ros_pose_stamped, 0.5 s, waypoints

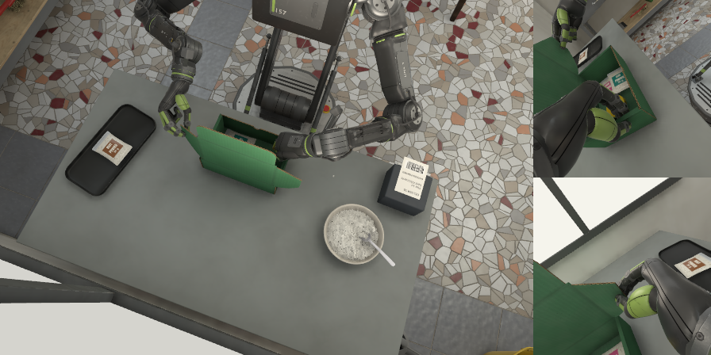R 538 -169 165, 60 68 -43, 75 -66 1, 0, tips 15 44 122, 22 55 124, 6 57 124, -10 42 56, -22 41 51. L 461 111 78, 0 -1 -100, 1 100 -1, 4, tips 15 -36 124, 23 -55 126, 6 -56 125, -10 -43 56, -22 -42 51. Base. Camera 893 154 1134, -30 -7 -95, -34 94 4
right_pose: {position: {x: 0.5380, y: -0.1693, z: 0.1653}, orientation: {x: -0.768, y: -0.350, z: -0.490, w: 0.217}}
right_gripper: {position: 0.0000}
right_thumb: {thumb_x: 0.0151, thumb_y: 0.0437, thumb_z: 0.1217}
right_index: {index_x: 0.0222, index_y: 0.0548, index_z: 0.1243}
right_middle: {middle_x: 0.0064, middle_y: 0.0571, middle_z: 0.1241}
right_ring: {ring_x: -0.0096, ring_y: 0.0422, ring_z: 0.0564}
right_little: {little_x: -0.0217, little_y: 0.0412, little_z: 0.0514}
left_pose: {position: {x: 0.4610, y: 0.1106, z: 0.0779}, orientation: {x: 0.004, y: 1.000, z: -0.003, w: 0.001}}
left_gripper: {position: 0.0042}
left_thumb: {thumb_x: 0.0147, thumb_y: -0.0364, thumb_z: 0.1242}
left_index: {index_x: 0.0231, index_y: -0.0553, index_z: 0.1257}
left_middle: {middle_x: 0.0059, middle_y: -0.0558, middle_z: 0.1252}
left_ring: {ring_x: -0.0099, ring_y: -0.0432, ring_z: 0.0561}
left_little: {little_x: -0.0221, little_y: -0.0419, little_z: 0.0510}
base: {forward: 0.0000, left: 0.0000, turn_left: 0.000}

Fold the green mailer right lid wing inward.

right_pose: {position: {x: 0.5193, y: -0.1419, z: 0.1630}, orientation: {x: -0.822, y: -0.198, z: -0.520, w: 0.123}}
right_thumb: {thumb_x: 0.0186, thumb_y: 0.0649, thumb_z: 0.1114}
right_index: {index_x: 0.0204, index_y: 0.0426, index_z: 0.1191}
right_middle: {middle_x: 0.0054, middle_y: 0.0446, middle_z: 0.1176}
right_ring: {ring_x: -0.0097, ring_y: 0.0423, ring_z: 0.0562}
right_little: {little_x: -0.0214, little_y: 0.0413, little_z: 0.0513}
left_pose: {position: {x: 0.4616, y: 0.1108, z: 0.0777}, orientation: {x: 0.004, y: 1.000, z: -0.003, w: 0.002}}
left_gripper: {position: 0.0000}
left_thumb: {thumb_x: 0.0183, thumb_y: -0.0599, thumb_z: 0.1147}
left_index: {index_x: 0.0210, index_y: -0.0437, index_z: 0.1213}
left_middle: {middle_x: 0.0052, middle_y: -0.0458, middle_z: 0.1192}
left_ring: {ring_x: -0.0100, ring_y: -0.0430, ring_z: 0.0560}
left_little: {little_x: -0.0216, little_y: -0.0415, little_z: 0.0509}
base: {forward: 0.0002, left: -0.0003, turn_left: 0.000}
